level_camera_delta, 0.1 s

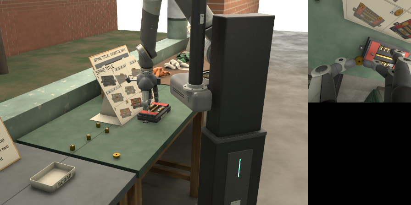R -33 570 1471, 1 100 7, 16 -7 98, 18, tips 0 -23 158, 30 95 176, 0 18 161, -30 95 176. Base. Camera 1462, 0 35 94, 100 0 0

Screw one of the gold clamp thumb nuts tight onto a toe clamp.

R522501556500518499485t500508496i500500500m500488494r500500500 B500500500
